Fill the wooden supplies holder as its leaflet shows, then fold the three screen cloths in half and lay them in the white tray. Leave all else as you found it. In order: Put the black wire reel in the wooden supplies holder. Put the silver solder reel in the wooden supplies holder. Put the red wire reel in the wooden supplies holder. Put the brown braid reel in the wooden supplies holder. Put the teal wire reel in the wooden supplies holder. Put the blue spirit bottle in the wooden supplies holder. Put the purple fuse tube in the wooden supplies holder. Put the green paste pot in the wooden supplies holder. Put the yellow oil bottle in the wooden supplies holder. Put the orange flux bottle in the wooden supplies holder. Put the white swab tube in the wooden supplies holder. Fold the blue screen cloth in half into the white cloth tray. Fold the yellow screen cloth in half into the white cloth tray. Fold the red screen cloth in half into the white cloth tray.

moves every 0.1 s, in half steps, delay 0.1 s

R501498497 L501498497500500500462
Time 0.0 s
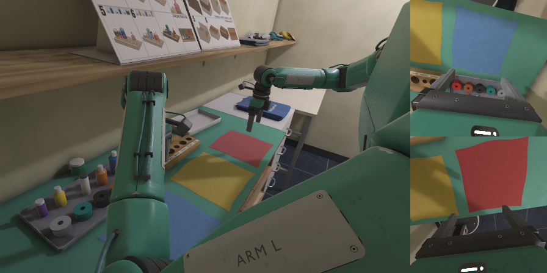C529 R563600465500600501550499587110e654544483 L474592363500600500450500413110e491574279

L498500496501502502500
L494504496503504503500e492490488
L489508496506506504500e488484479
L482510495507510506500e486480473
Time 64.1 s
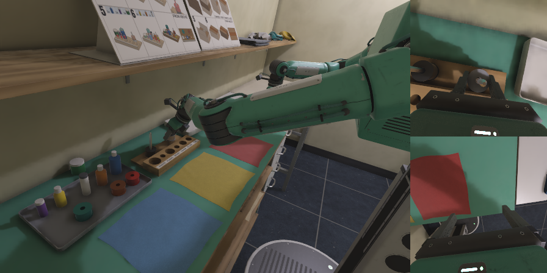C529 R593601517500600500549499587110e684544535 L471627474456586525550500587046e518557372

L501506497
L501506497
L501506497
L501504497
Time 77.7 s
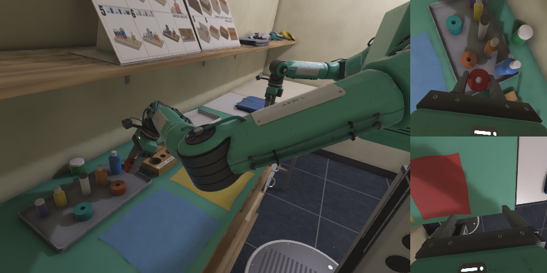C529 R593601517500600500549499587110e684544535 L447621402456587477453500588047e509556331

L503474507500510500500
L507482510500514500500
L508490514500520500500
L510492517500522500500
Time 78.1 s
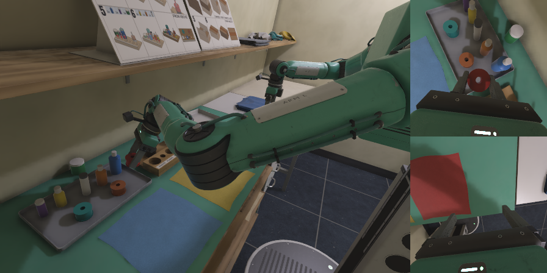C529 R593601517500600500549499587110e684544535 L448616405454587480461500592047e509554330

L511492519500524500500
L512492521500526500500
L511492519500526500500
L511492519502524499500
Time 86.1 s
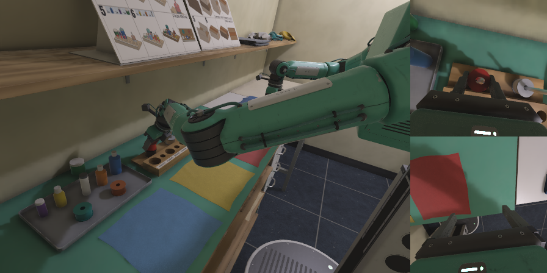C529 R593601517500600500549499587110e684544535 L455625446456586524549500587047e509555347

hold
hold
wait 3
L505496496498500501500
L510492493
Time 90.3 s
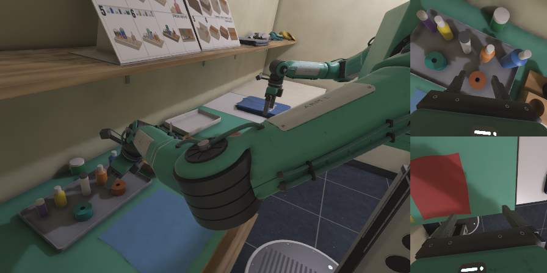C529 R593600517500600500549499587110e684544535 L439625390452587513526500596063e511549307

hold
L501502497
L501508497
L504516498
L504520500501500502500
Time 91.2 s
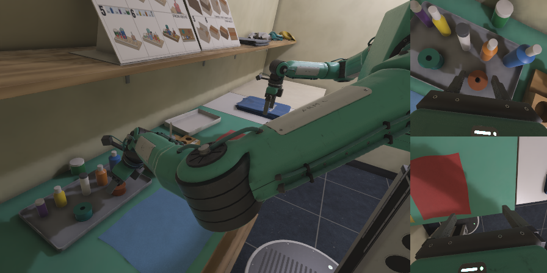C529 R593600517500600500549499587110e684544535 L439631390452587513526500596063e511552308

L504516498
L502510499
L502504499
L502500499500498500500
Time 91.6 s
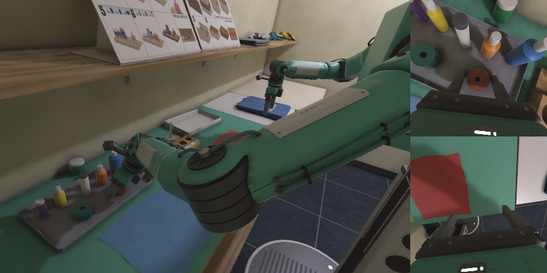C529 R593600517500600500549499587110e684544535 L440635390452587513526500596063e512553309

L502498499
hold
L502498499503500501460
L502498499502500499460
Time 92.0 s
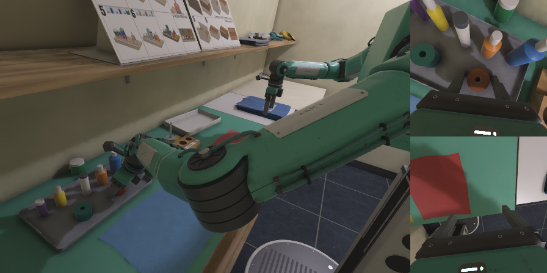C529 R593600517500600500549499587110e684544535 L440635390451587512525500597063e512554309

L501498497500500500460
L500498500500500500490
L502498499500500500490
L502498499500500500490
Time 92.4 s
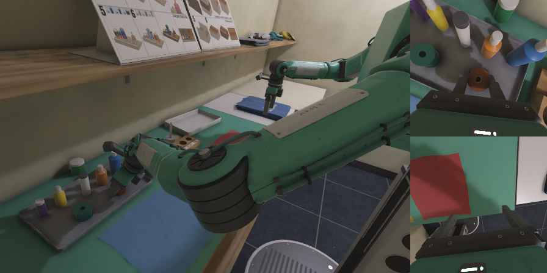C529 R593600517500600500549499587110e684544535 L440635391452587513525500597046e512554309

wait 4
L502492499
L502486499
L501476497
L501472497
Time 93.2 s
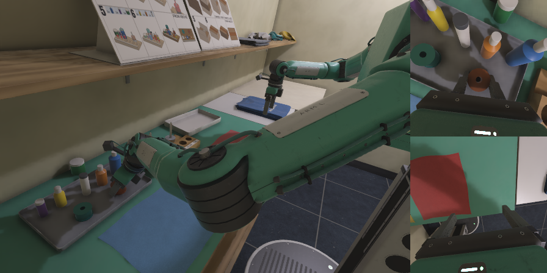C529 R593600517500600500549499587110e684544535 L440634391452587513525500597046e512553309

L501470497
L502470499
L502470499
L502470499
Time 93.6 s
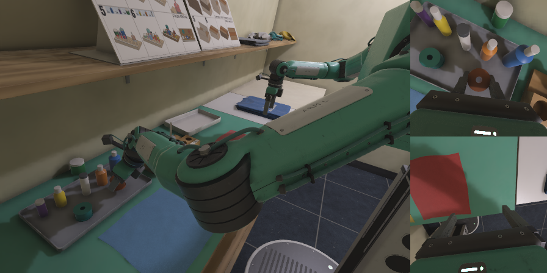C529 R593600517500600500549499587110e684544535 L440629390451586513525500597046e511551307

L502470499
L500468500
L503468501
L505468506500502500500
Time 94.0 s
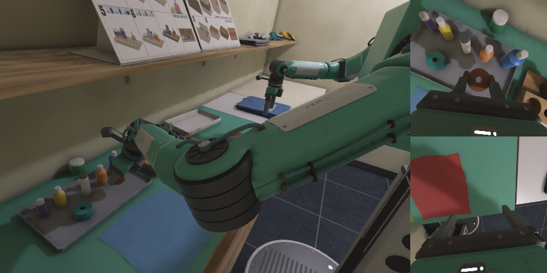C529 R593600517500600500549499587110e684544535 L440622391451586513525500597046e511548306

L512472517
L518478531500504500500
L528486544500506500500
L534492553500506500500
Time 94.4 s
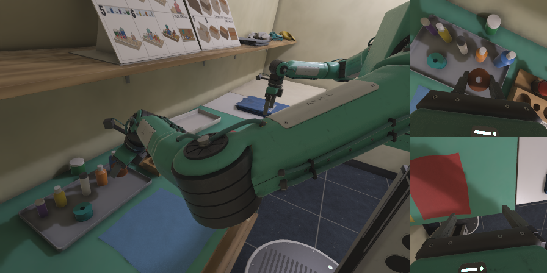C529 R593600517500600501549499587110e684544535 L441617393452587513527500596046e510547306

L538494560500506500500
L540496565500508500500
L541494567500508500500
L543494566500508500500
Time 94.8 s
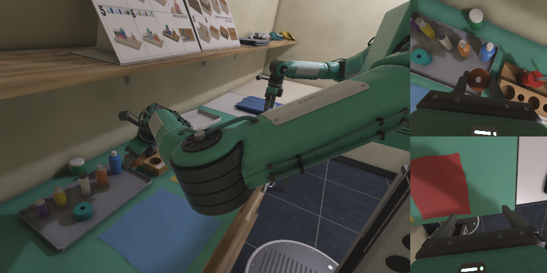C529 R593600517500600500549499587110e684544535 L449616406453587516532500595046e509549313

L542494565500508500500
L542494565500508500500
L540494565502506499500e493504549
L540494565502506499500
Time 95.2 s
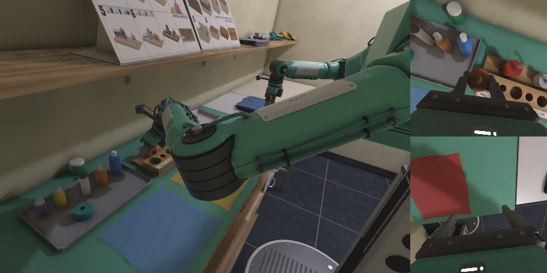C529 R593600517500600500549499587110e684544535 L458615420454587518537500593046e508551321

L540494565500508500500
L542494565500508500500
L542492565501508502500
L539492564501508502500
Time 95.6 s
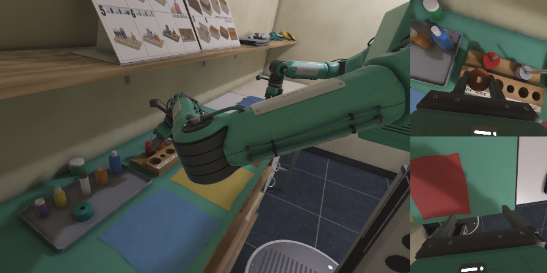C529 R593601517500600500549499587110e684544535 L466614434455587521542500591046e507552332

L537490564500508500500
L533484564500506500500
L526472563500504500500
L520462559500504500500
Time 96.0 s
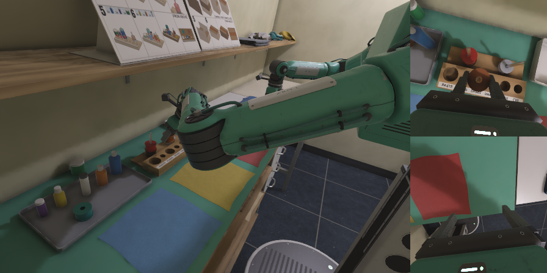C529 R593601517500600500549499587110e684544535 L474613448456587523546500589046e508553343

L514458557502504499500
L511460554502504499500
L505468550500504500500
L496476545
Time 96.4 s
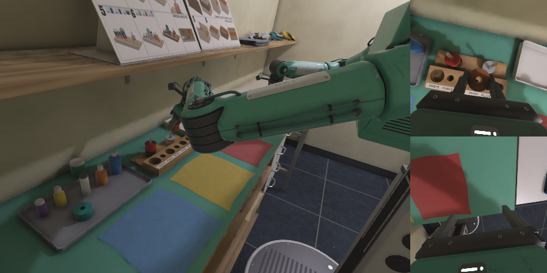C529 R593601517500600500549499587110e684544535 L477605460457587524549500587046e508550354

L487488539
L480494533
L479498527
L483498521
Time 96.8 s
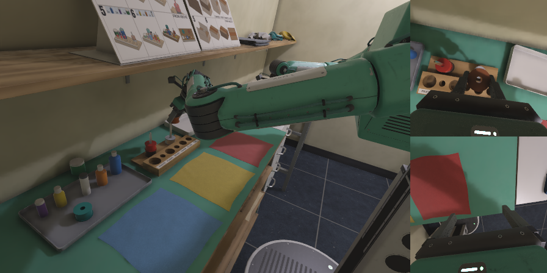C529 R593601517500600500549499587110e684544535 L475603469457587524550500587046e510548363

L489498514
L491498510
hold
hold
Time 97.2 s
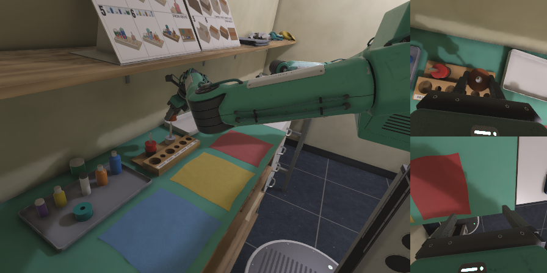C529 R593601517500600500549499587110e684544535 L472603473457587525550500587046e511547368

hold
hold
hold
L500498496
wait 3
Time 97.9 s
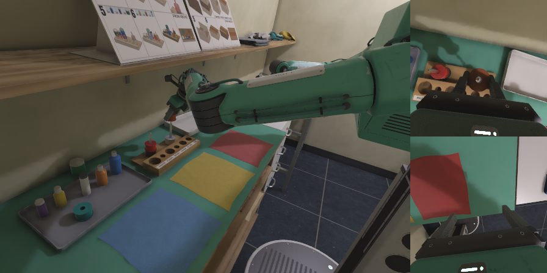C529 R593601517500600500549499587110e684544535 L471603473457587525550500587046e511547368

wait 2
L501500497
L501502497
L503504497
L503504497
L501506497
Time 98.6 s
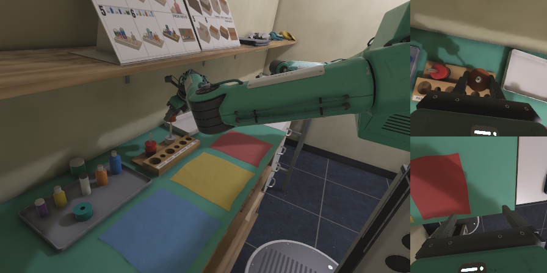C529 R593601517500600500549499587110e684544535 L471604473457587525550500587046e511548368

L501506497
L501506497
L501508497
L501508497
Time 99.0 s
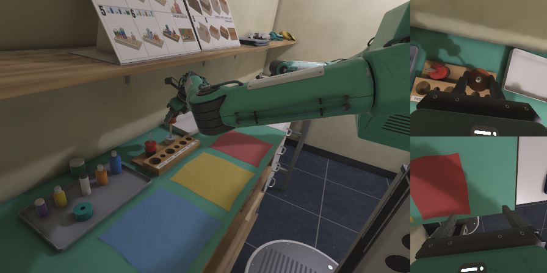C529 R593601517500600500549499587110e684544535 L471605473457587525550500587046e511548368

L501508497
L501508497
L501510497
L502510499
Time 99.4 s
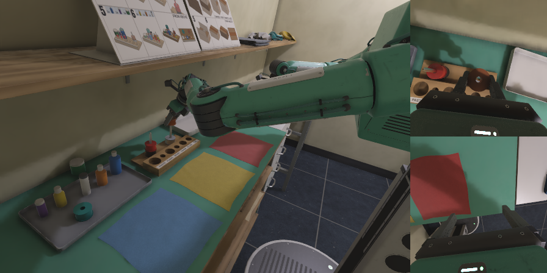C529 R593601517500600500549499587110e684544535 L471608473457587525550500587046e512549368

L501510497
L501510497
L501508497
L501508497
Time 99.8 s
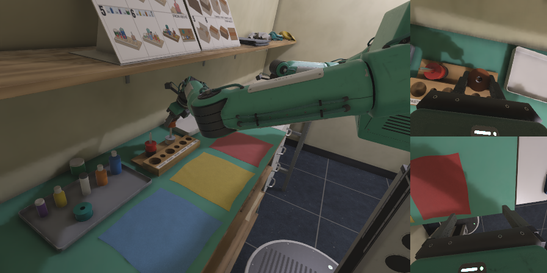C529 R593601517500600500549499587110e684544535 L471611473457587525550500587046e513550369

L501508497
L501510497
L501510497
L501510497
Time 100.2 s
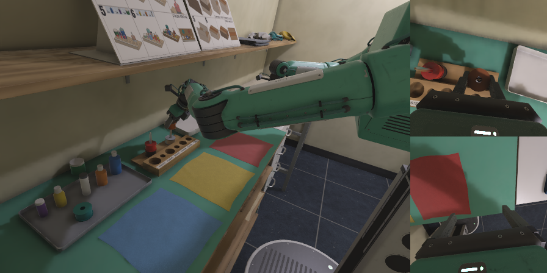C529 R593601517500600500549499587110e684544535 L471613474457587525550500587046e513551369

L501508497
L501508497
L501508497
L501510497
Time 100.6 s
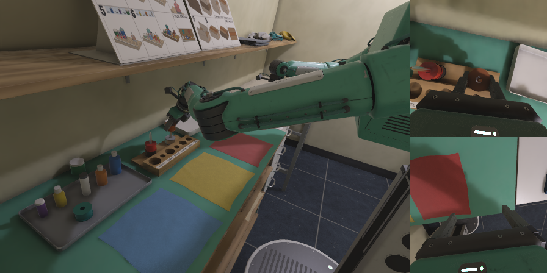C529 R593601517500600500549499587110e684544535 L471615474457587525550500587046e514552370

L501510497
L501510497
L501508497
L503508497
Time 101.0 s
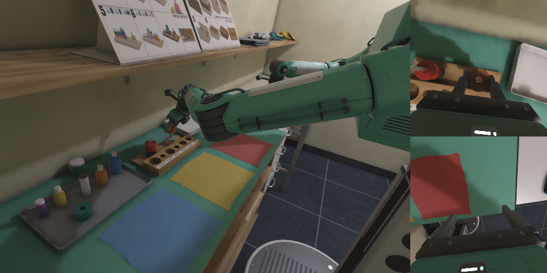C529 R593601517500600500549499587110e684544535 L471618474457587525550500587046e515553370

L504510498
L502510499
L501508497
L501508497
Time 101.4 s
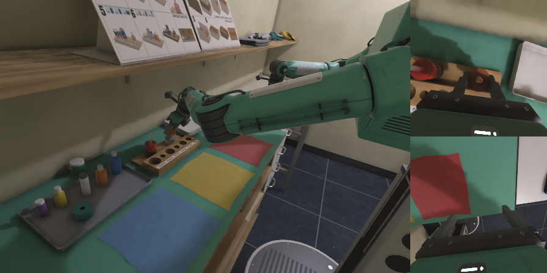C529 R593601517500600500549499587110e684544535 L471620474457587525550500587046e516555371

L501510497503500501500
L501508497
L500508496
L501506497
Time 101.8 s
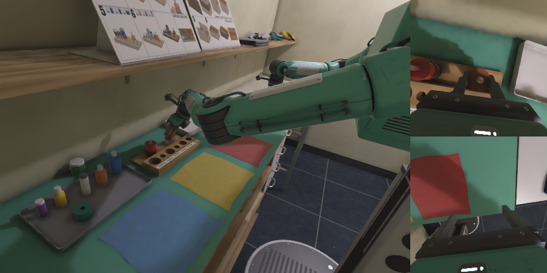C529 R593601517500600500549499587110e684544535 L471623474456586526550499587046e516556370

L503506497
L503504497
L501504497
L501502497
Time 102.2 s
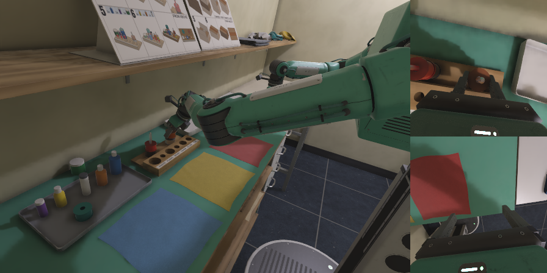C529 R593601517500600500549499587110e684544535 L471624474456586526550499587046e517556371

L501500497
hold
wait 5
L501496497500500500517
hold
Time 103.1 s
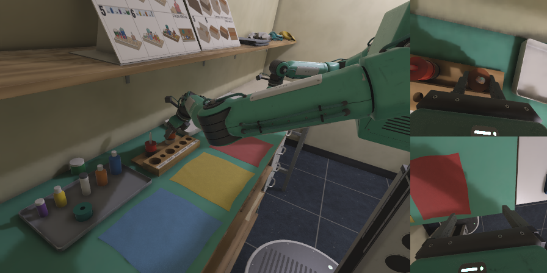C529 R593601517500600500549499587110e684544535 L471625474457586526550499587046e517557371

hold
hold
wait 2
L505496496
L510494493
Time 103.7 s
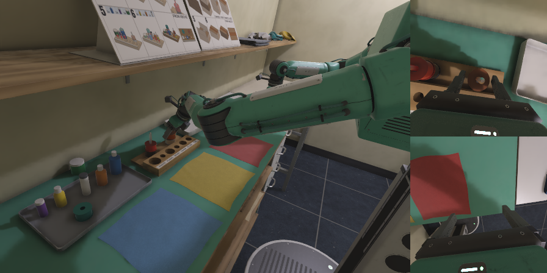C529 R593601517500600500549499587110e684544535 L472625474457586525550499587063e517557371

L517492488
L522488486
L526482484500502500500
L529480481
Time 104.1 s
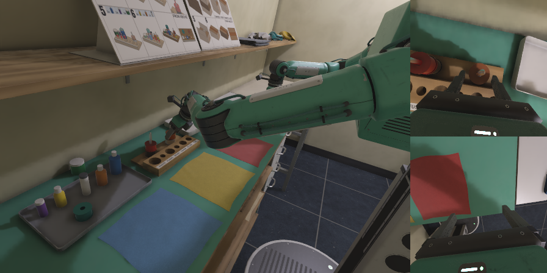C529 R593601517500600500549499587110e684544535 L475623472456586526550499587063e516557368

L533478476
L536476473499498498500
L526478464
L511482456498496501500
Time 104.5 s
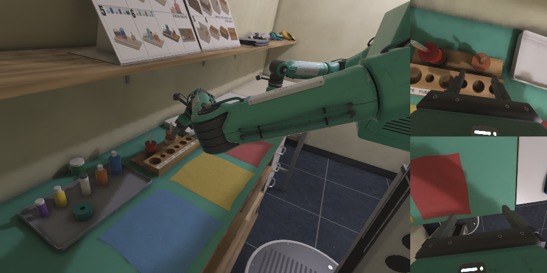C529 R593601517500600500549499587110e684544535 L482618467457587525550500587063e514557362

L489492441498492501500
L472496432500488500500
L459500422500486500500
L456500417500486500500e487490442
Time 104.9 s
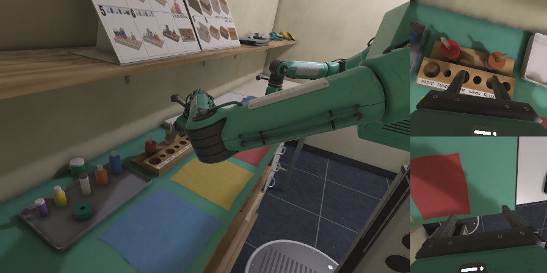C529 R593601517500600500549499587110e684544535 L478617455455586522544500590063e511557352

L455502415500486500500
L454502416500484500500
L454502416500484500500
L453500414500486500500
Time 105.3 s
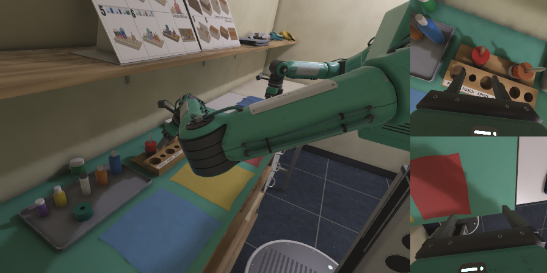C529 R593601517500600500549499587110e684544535 L469618438453587517534501594063e509555339

L453500414500486500500
L454500416500486500500
L454500416500484500500
L455500415500484500500
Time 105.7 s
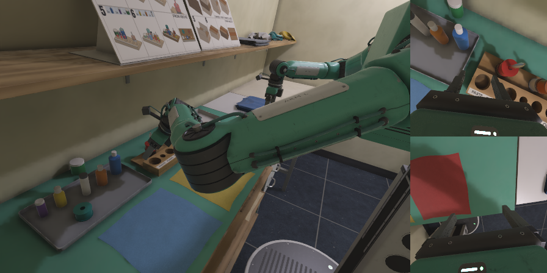C529 R593601517500600500549499587110e684544535 L458618421451587512525500597063e508553327

L455502415500486500500
L454502416500486500500
L453500414500484500500
L454500416500484500500
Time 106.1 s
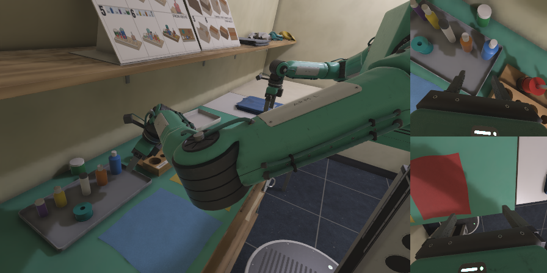C529 R593600517500600500549499587110e684544535 L449619404451587507514500599063e509551316

L455500415500486500500
L456500417500486500500
L458500420500486500500
L460500426500486500500
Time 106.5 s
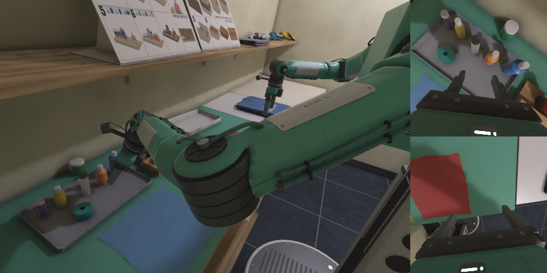C529 R593600517500600500549499587110e684544535 L439619387450587502503500600063e510549308

L463500431500488500500
L467500436501490502500
L470502443499492503500
L474506452498492501500
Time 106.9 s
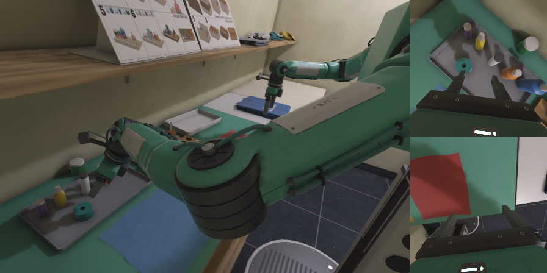C529 R593600517500600500549499587110e684544535 L432619374450587498496500600063e512547302

L475510463500494500500
L477512469
L480512476
L486512482
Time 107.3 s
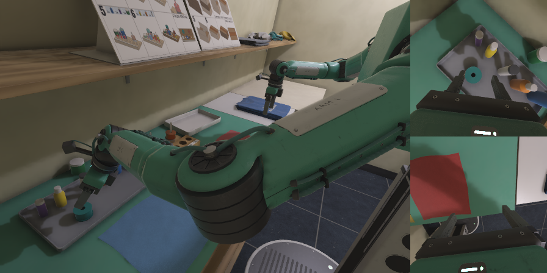C529 R593600517500600500549499587110e684544535 L426622366450587496492500600063e512547301

L491510489
L494508492
hold
hold
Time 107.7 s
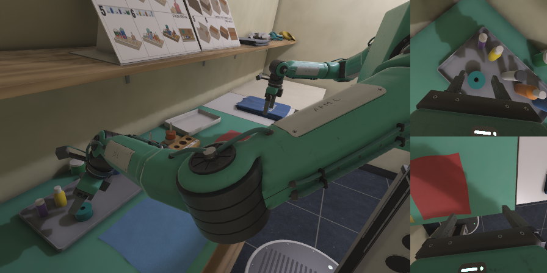C529 R593600517500600501549499587110e684544535 L423625363450587496492500600063e512548301

L502498499
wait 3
L503498501
hold
L503498501
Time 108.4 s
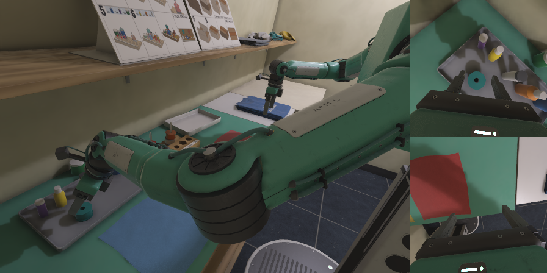C529 R593600517500600501549499587110e684544535 L423625363450587496492500600063e512548301

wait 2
L502502499
L502508499
L504514498500498500500
L504520498e497504512
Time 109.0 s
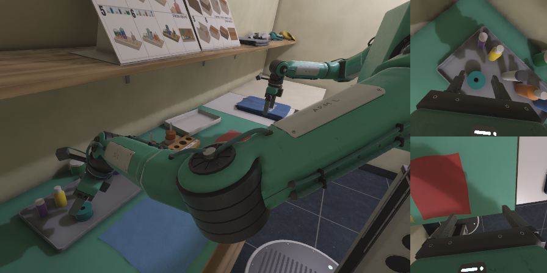C529 R593600517500600501549499587110e684544535 L423625363450587496492500600063e512548302

L504524498
L503524497
L504524498
L504522498
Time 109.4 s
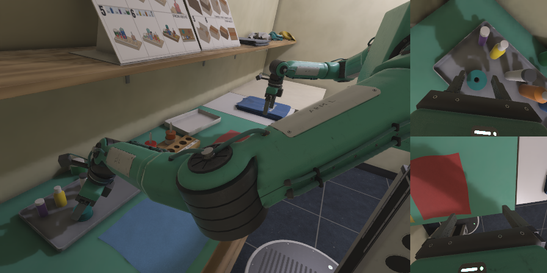C529 R593600517500600500549499587110e684544535 L423630364450587496491500600063e512550304

L502516499
L502510499
hold
hold
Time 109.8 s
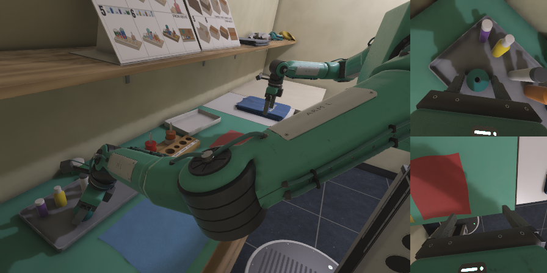C529 R593600517500600501549499587110e684544535 L424635363450587496491500600063e512552305

hold
hold
L502498499500500500460
L502498499500500500460
L502498499500500500460
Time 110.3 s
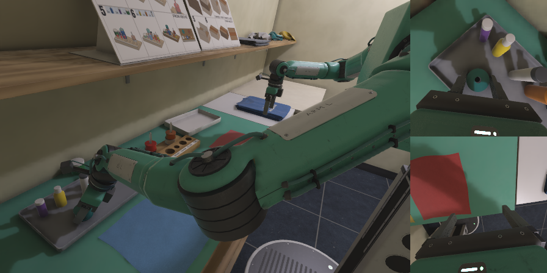C529 R593600517500600501549499587110e684544535 L424635363450587496491500600047e513552305

L502498499500500500490
L502498499500498500490
L502498499500500500490
L502498499500500500500
hold
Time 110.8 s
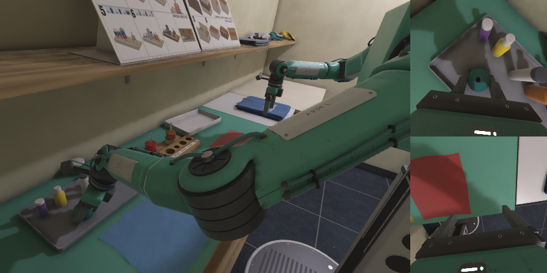C529 R593600517500600501549499587110e684544535 L424635363450587495491500600047e512552305

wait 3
L501492497
L501486497
L502478499
L503474501
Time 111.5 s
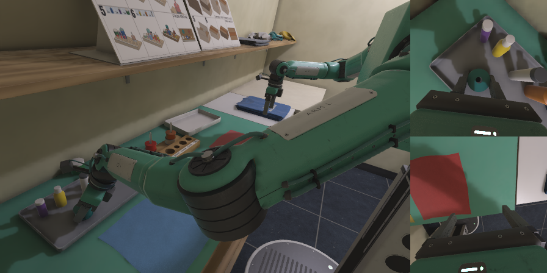C529 R592600517500600500549499587110e684544535 L424634363450587495491500600047e512551305

L501470502
L502468499
L502468499
L502468499
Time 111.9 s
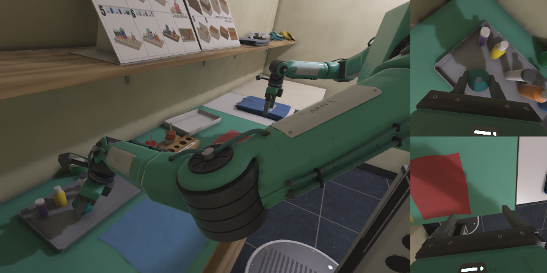C529 R593600517500600500549499587110e684544535 L424628363450587495491500600047e512549303

L502470499
L503470501
L503468503500502500500
L505468506
